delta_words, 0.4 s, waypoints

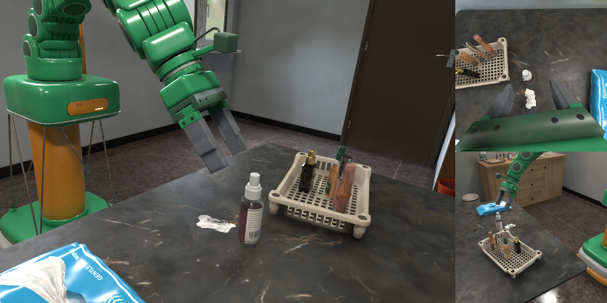R 12 168 442, 54 81 -22, -38 0 -93, 72. Camera 313, 3 35 94, 100 -8 0

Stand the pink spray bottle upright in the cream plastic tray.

R right 3 down 6 tipaway 0
